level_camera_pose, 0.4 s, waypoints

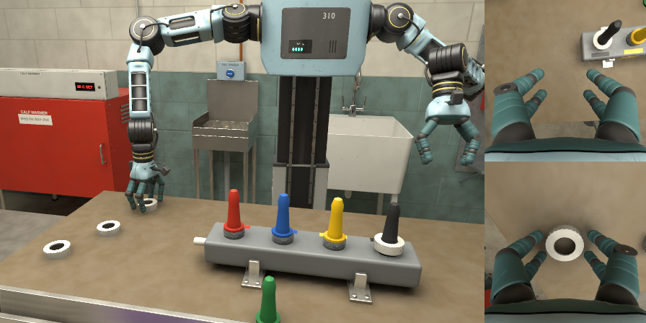R -290 470 1018, 0 100 0, -43 0 -90, 63, tips 19 -39 131, 19 40 132, -19 39 131, -19 -39 131. L 446 242 752, -7 90 -42, -95 6 29, 60, tips 19 38 131, 19 -38 131, -19 -38 131, -19 38 131. Base. Camera 493, 0 32 95, 100 0 0
R427618504500600500457500410063t500500500i500500500m500500500r500500500 L612560438493590458405506529060t500500500i500500500m500500500r500500500 B500500500

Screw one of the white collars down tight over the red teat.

R427618505500600500457500410063 L612560438492590458405506530060m500499500r500501500
